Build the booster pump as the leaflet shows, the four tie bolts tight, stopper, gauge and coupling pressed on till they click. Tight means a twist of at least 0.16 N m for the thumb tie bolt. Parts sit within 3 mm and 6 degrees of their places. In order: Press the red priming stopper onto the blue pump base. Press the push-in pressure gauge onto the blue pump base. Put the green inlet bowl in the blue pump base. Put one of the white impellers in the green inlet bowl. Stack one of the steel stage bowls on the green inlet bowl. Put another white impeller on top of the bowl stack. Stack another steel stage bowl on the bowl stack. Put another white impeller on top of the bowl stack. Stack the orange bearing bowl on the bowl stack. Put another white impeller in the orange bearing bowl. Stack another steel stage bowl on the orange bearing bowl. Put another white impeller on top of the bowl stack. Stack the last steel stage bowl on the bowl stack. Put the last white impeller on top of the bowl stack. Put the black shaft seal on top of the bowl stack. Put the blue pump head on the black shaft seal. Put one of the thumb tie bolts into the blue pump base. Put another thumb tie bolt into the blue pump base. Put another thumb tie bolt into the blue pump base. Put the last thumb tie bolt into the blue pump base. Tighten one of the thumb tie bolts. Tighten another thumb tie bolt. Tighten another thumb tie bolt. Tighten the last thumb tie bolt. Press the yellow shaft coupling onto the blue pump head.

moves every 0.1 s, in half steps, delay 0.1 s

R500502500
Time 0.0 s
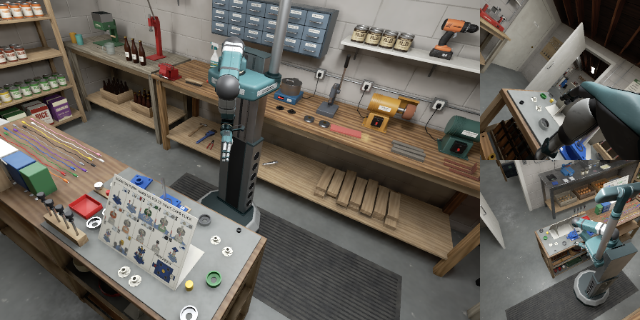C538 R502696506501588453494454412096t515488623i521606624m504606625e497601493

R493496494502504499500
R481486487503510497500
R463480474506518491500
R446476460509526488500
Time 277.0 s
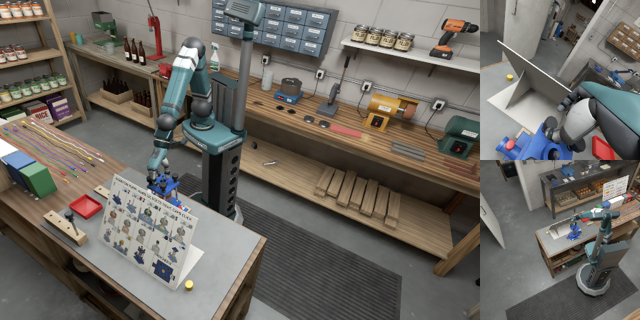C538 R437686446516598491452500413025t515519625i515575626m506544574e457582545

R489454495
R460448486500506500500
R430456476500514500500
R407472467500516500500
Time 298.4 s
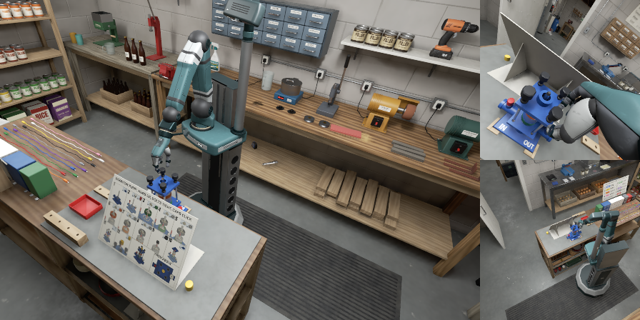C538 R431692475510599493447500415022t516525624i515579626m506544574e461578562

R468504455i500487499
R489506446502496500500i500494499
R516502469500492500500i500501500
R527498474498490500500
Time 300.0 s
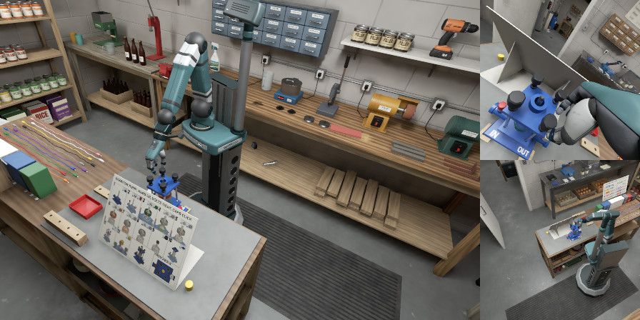C538 R427692469511599494447501415021t510518624i515565625m506543574e458579557

R525502467500490502500t507507500
R529502501500494500500t507509499i499503500
R530502547t504512498
R509500554498504500500t501505499
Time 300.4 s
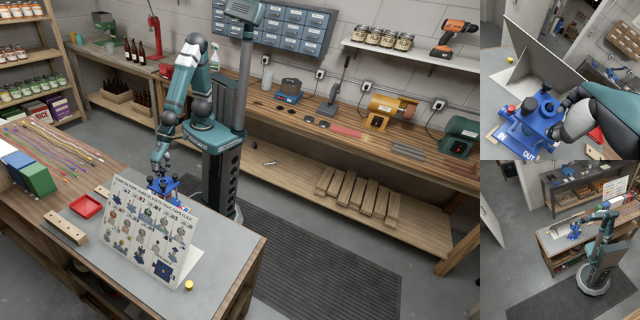C538 R433693468511599494451500413018t517524624i515569625m506544574e459579555

R484500533500508500500t499499500
R470506530502510499500t498498501i500494500
R470504536500510500500i500491499
R469502501500508500500i500488499
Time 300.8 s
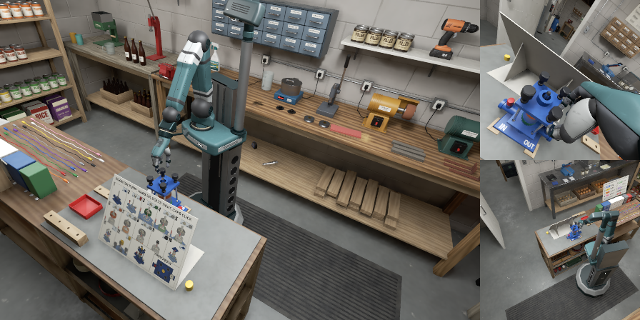C538 R431692475511599493447500415022t516525624i515578626m506544574e461578562

R468504455i501487498
R489506446502496500500i500495499
R518504469500492500500i500501500
R529498474498490500500i500504501
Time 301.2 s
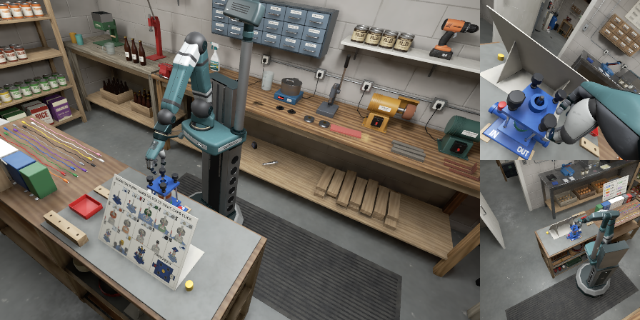C538 R427693469511599494447501415021t511519625i515566625m506544574e458579556

R527502467500492500500t506506499
R527504500500494500500t506509499
R530502547t503511499
R511498554498502500500t500503500
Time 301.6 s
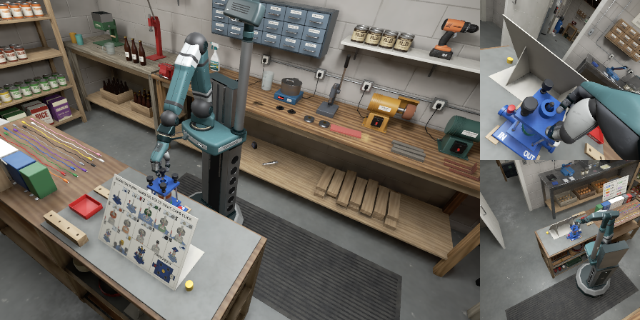C538 R433693468511599495451501413018t516524624i516570626m506544574e459579555

R482500533498508500500t499499500
R469506527500510500500i499495499
R466504537502512500500t499498500i498493498
R466502504i499489498
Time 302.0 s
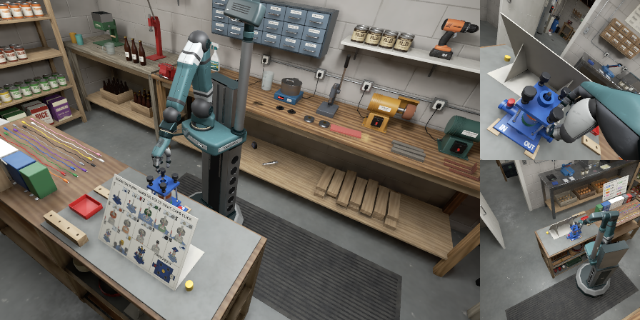C538 R431692475510599493447499415022t516525624i516579626m506544574e461578562

R468502455i500488498
R489506446502496500500
R516504469500492500500i500500501
R527500474498490500500t503505500i500503501
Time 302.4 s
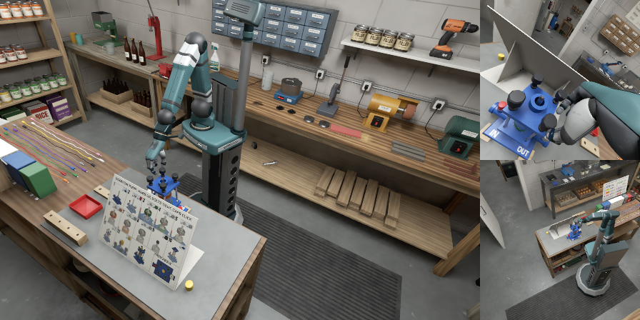C538 R427693469511599494447501415022t511518625i515566624m506544574e458579556

R523502466498492500500t505507500
R507506496498498500500t505510499
R497506536498504500500t503512499
R496504540498506500500t500511498
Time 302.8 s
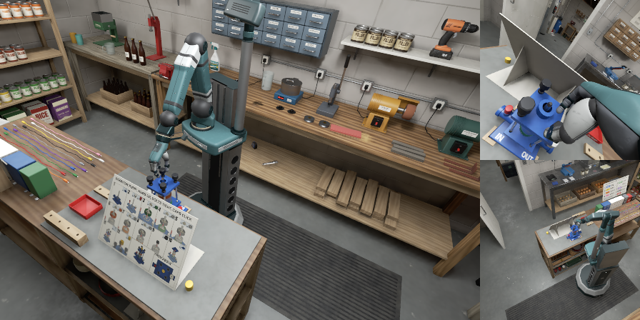C538 R431693467511599494450500414021t518521625i515569625m506544574e458579555

R498504518
Rt498499500
Rt498496501
Ri500495500
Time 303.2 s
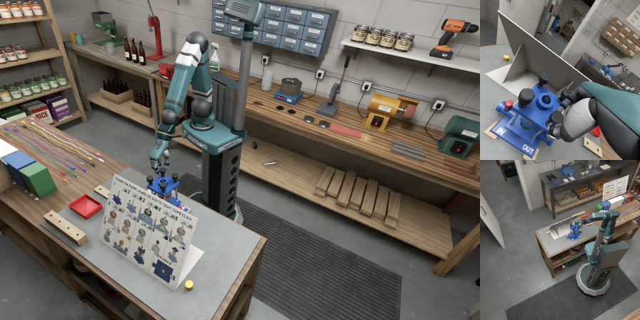C538 R431693471511599493448500415015t517527624i515570625m506544574e459579558

hold
Ri500498500
Rt500505499i500497499m500500499
Rt500509498i501493498m500500497
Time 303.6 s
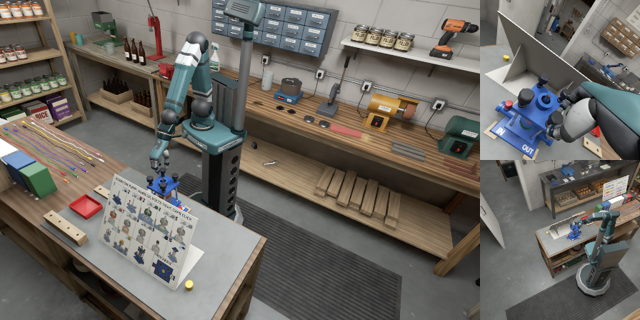C538 R430693471511599493448500415016t516525625i515567626m506544574e459579558

Rt500511497i501490497
Rm500500497
Rt500509498m500500497
Ri501490498m500500497
Rm500500497
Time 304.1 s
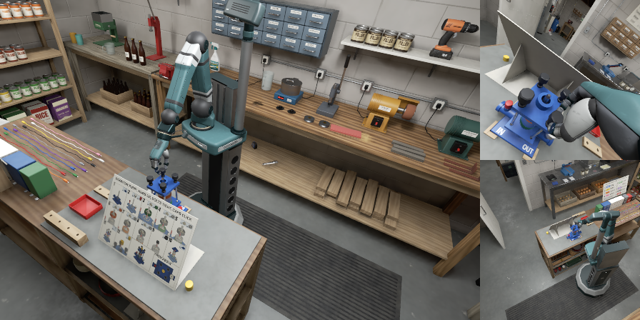C538 R430693471511599493448500415012t515529624i515566625m506544570e459579558

Rm500500497
hold
Rm500500497
hold
hold
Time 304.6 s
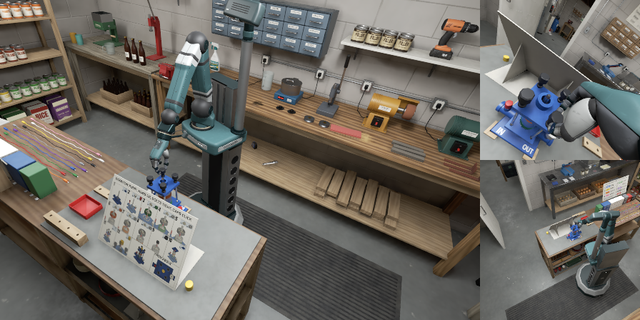C538 R431693471511599493448500415012t515529624i515566625m507544566e459579558

Rm500501498
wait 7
Rt501505499i501495499m500500501
Rt500496500i500504500m500500502
Rt498495500i501505500m500500503
Rt493497500i507503500m500500503
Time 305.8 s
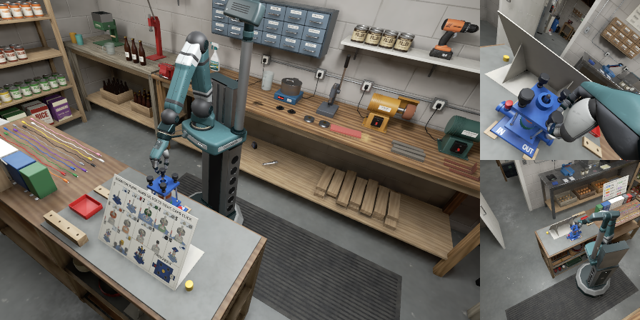C538 R431693471511599493448500415015t515527624i515569625m507545564e459579558

Rt487502500i513498500
Rt485507500i515493500m500500502
Rt489508500i510492500
Rt498509500i502491499m500500502
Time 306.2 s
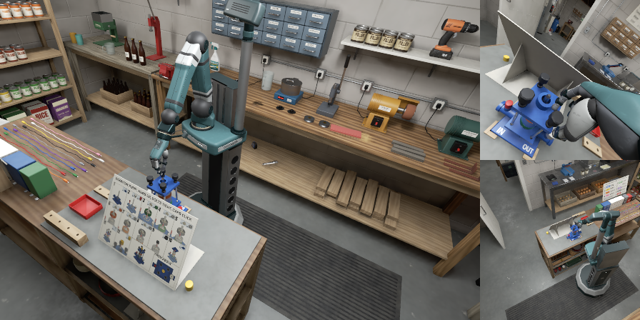C538 R431693471511599493448500415012t501529624i530566626m507545567e459579558

Rt506511499i496489498
Rt509512499i493488497
Rt510507500i495492498
Rt510506499i495493497
Ri494493497
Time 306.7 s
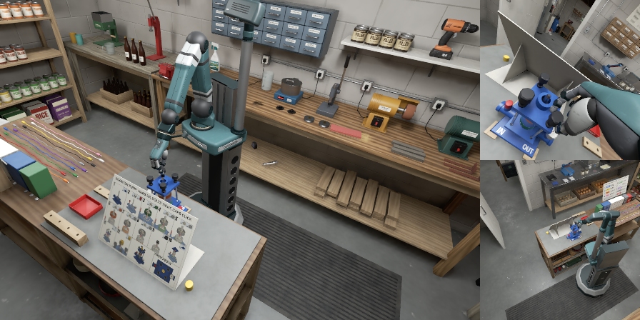C538 R431693471511599493448500415002t501535624i529560625m506545569e459579558

Rt511506498i493493497m500500501
Rt513506498i493493497
Rt515507498i494493497
Rt516508498i494492497
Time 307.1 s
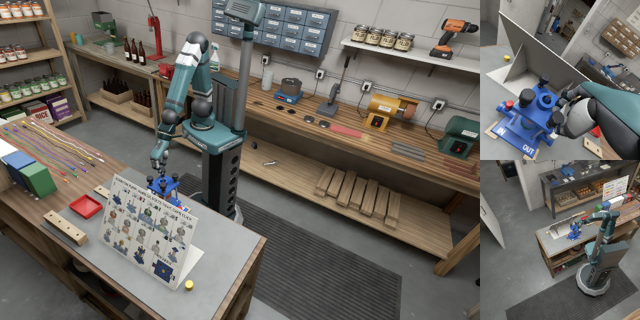C538 R431693471511599493448500414005t501533623i524562625m506545570e459579558

Rt516509498i494492497
hold
Rt507498500i495503500
Rt503495500i497506500
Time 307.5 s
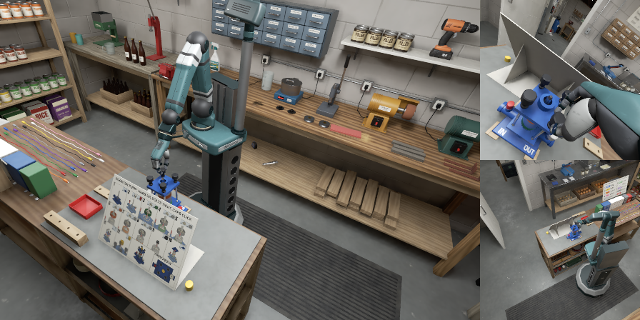C538 R432693471511599493449499414010t512530624i518564625m506545570e459579558

Rt499494500i498506500
Rt494497500i504503500
Rt488501500i510499500
Rt485505500i514495500
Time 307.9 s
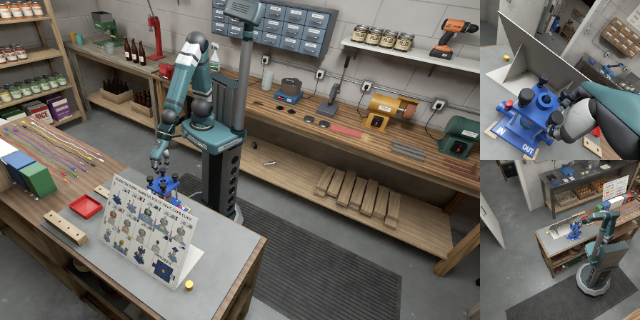C538 R431693471511599493448500415018t514525624i516571625m507545570e459579558

Rt487508500i513493500
Rt495509499i506492499
Rt503511499i498490498
Rt509512498i494488497
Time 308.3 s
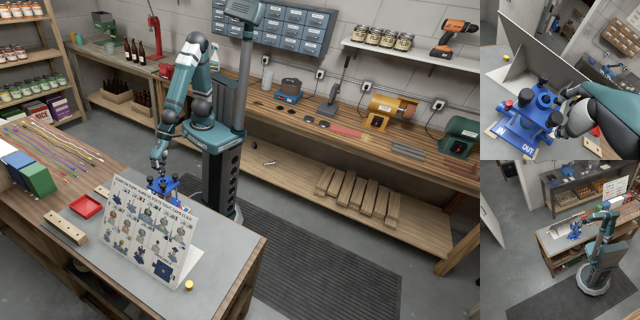C538 R431693471511599493448500415008t498532624i532564625m507545570e459579558

Rt510507500i494491498
Rt510506500
Rt510506499i495492497
R500502500t511506498i494493497
Rt512506498i493493497
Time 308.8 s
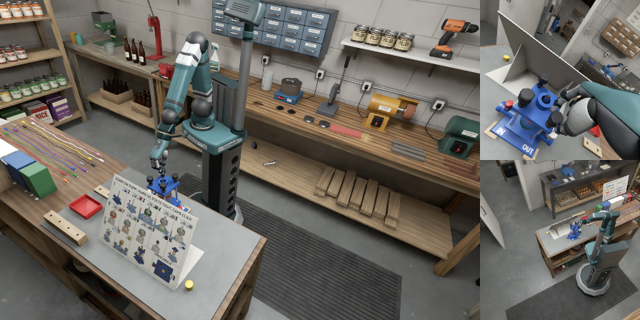C538 R431693471511599493448500415003t501535624i528560625m507545570e459579558

Rt514507498i493493497
Rt514508498i493492497
Rt515509498i494491497
Rt515509498i495491497
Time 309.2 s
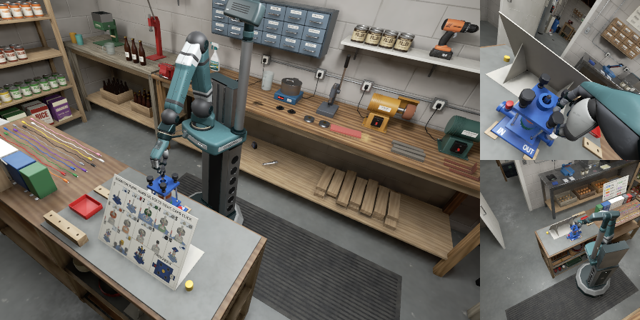C538 R431693471511599493448500414007t503532623i522564625m507545570e459579558

Rt513509498
Rt511504499i498495498
Rt510497501i499503500
Rt510494501i499506500
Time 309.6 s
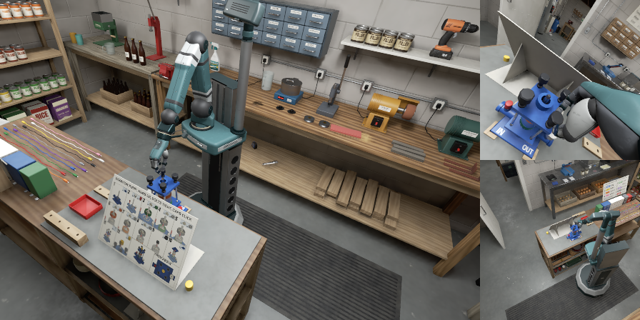C538 R431693471511599493448500414010t506530623i516565625m507545570e459579558

hold
hold
hold
hold
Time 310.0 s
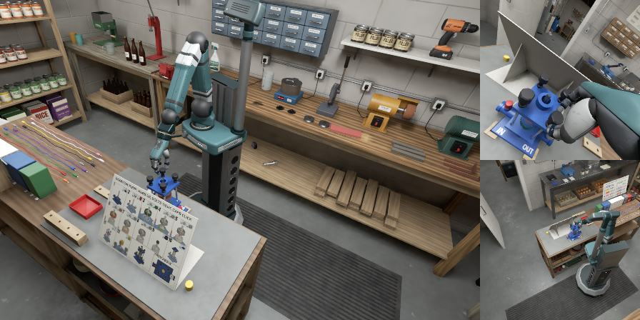C538 R431693471511599493448500415019t516525624i515571625m507545570e459579558

hold
Rt499499500i500499500m500500502
hold
Rt499496500i500501500m500500502
R500488500i500502500m500500502
R500466500
R506462477500496500500
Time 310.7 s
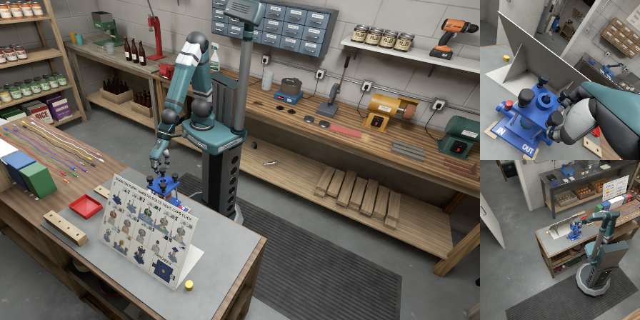C538 R431692471511599493448500415022t515522624i515572625m507545572e460579559

R513470446500490500500m500499501
R521486417502486500500
R526498405500486500500m500499501
R526510414500488500500
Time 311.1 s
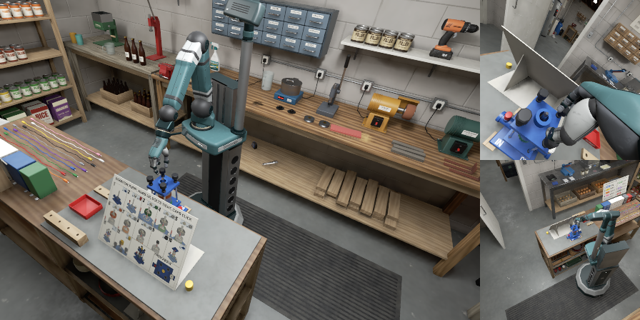C538 R433685461511599494453500412023t515521624i515573625m507544574e459579556

R522518429498492500500
R515528454498494500500
R507534481
R503526497
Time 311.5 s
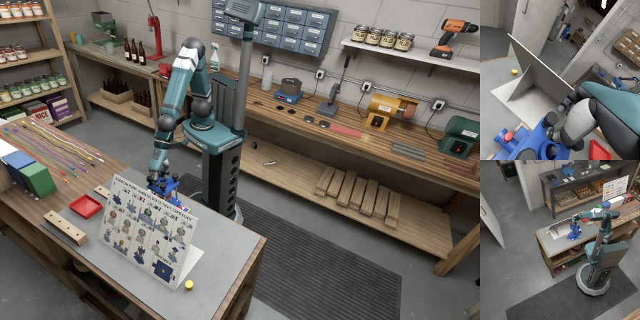C538 R437689446511599495459501409023t515521624i515573625m507543574e457582543

R502512500
hold
hold
R503502511t500501500i500497500
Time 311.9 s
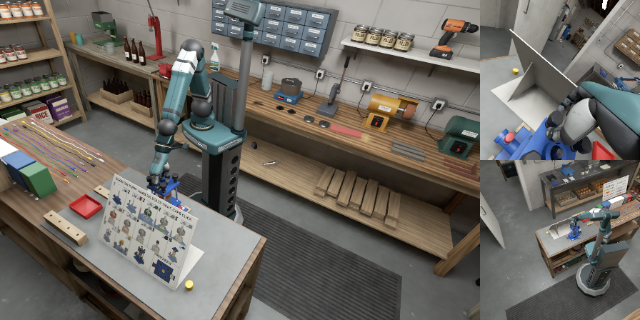C538 R437692446511599495460500409023t515521624i515573625m507543574e456583541

R502500523t501502500
R493500535500504500500t501506500i501493499m500500498
R482502533500506500500t501510499i501487498m500500497
R475502494500506500500i502484497m500500497
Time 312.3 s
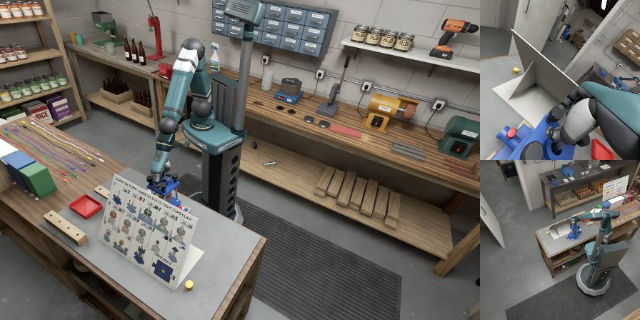C538 R437691449511599494459500409023t515523624i514577626m507543574e457582544

R477502451t500507498i502485497m500500497
R499504446502498500500t499495501i500503501m500500502
R522504470502492500500
R531502473498492500500t506498501
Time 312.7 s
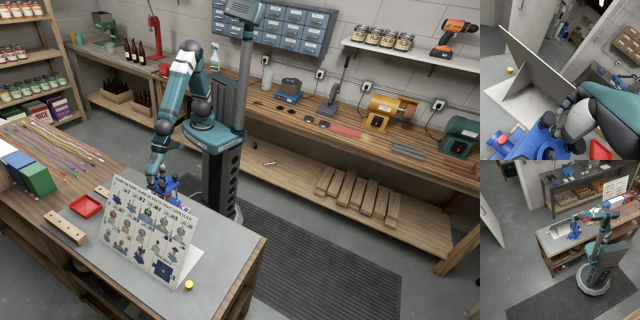C538 R434692444512599495457501410014t510525623i516563624m507543571e455584539

R532502469498494500500m499500502
R530504505498494500500t510508500
R522502551t506510500
R501500556498502500500t501504500
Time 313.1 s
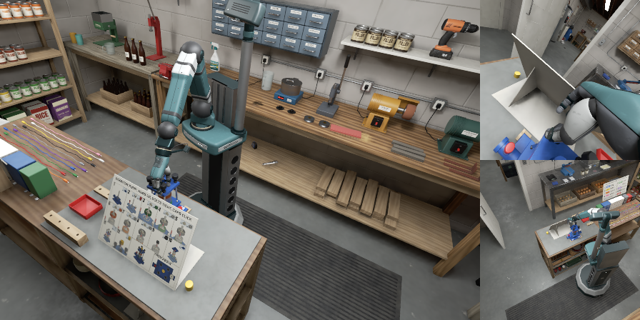C538 R440692441512599496462500407021t516521625i515570626m506543574e457584538

R478500530500508500500t498501500
R467506525502510499500t497499500i499495499
R465504533502510499500i499492499
R467502498i499489498
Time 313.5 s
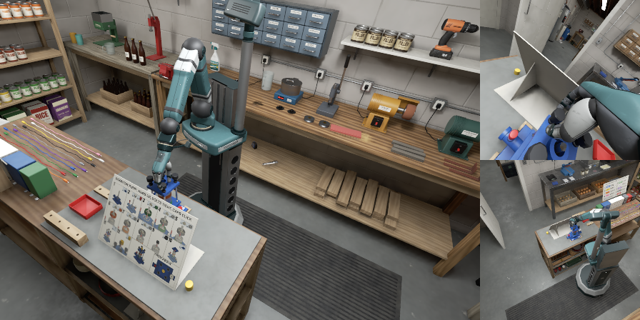C538 R438692449512599494459500409021t516524625i516578626m506543574e457582544

R473502450i501487498
R497506446500496500500
R522504470500492500500i500501500
R531498477498492501500i500503501
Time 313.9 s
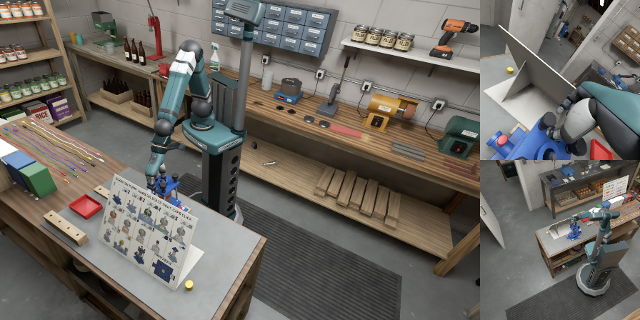C538 R434692444512599495457501410021t512520625i515567625m506543574e455584539

R528502470498494500500t505507499
R528504505500496500500t506510499
R522502551t504512498
R503498556498502500500t501504499
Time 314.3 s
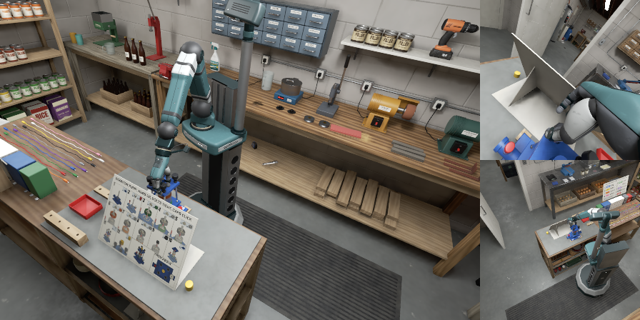C538 R440692441512599496462501408020t516522625i515570626m506543574e456584538

R478500530500506500500t499499500
R465506524502508500500t498497501
R465504533500510500500i499492499
R469502499i499489498
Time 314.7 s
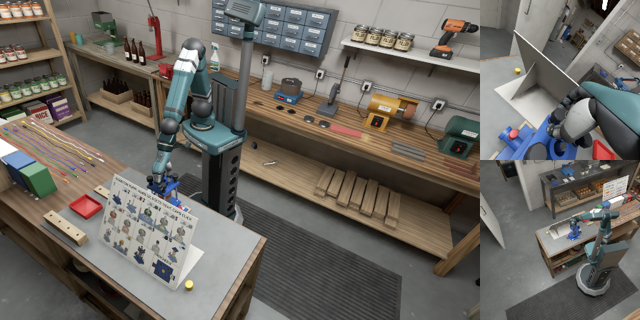C538 R438692449511599495459500409021t516525624i516578626m506543574e457582544

R473502450i500487498
R496506443502498500500
R520504470502494500500i500500501
R532500477500492500500i500503501
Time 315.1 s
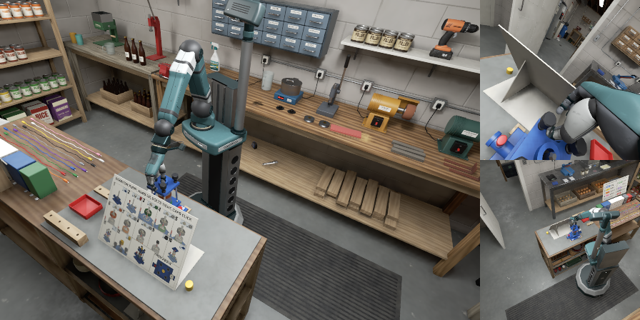C538 R434692444511599495457500410020t511520625i515567625m506543574e455584539

R532502471498492500500t507506499
R528502505t508510499
R522500551498498500500t505511499
R503500556498502500500t501504500
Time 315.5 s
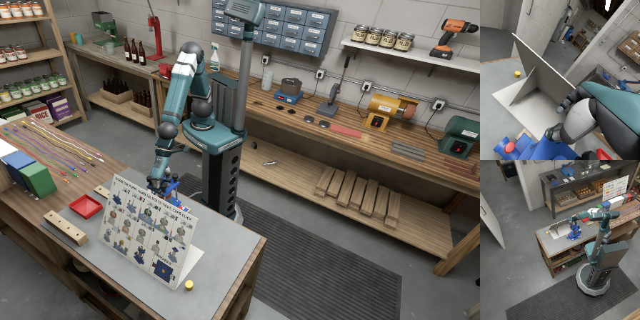C538 R440692441512599496462500408019t516522624i515570626m506543574e456584538

R478502530500506500500t498499500
R465506524502508499500
R465504533502510499500t498498500i499492498
R469504499i499489498
